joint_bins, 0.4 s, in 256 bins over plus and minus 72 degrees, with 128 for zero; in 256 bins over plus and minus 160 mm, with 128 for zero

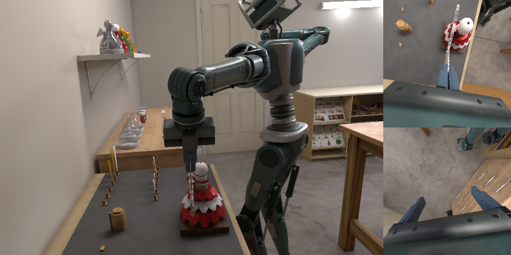R joints 42 119 -24 130 -60 91 -156, 248 -397 1186, 0 0 -100, 0 100 0, 110. L joints 84 127 -97 40 -68 97 -136, -92 746 1050, 19 -20 -96, -74 -67 -1, 1. Torso joints 481. Base. Camera -484 1193 1306, 63 -73 -26, -77 -64 -5

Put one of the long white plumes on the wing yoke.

128 128 128 128 128 128 128 255 129 129 126 132 128 127 131 1 128 128 128 128
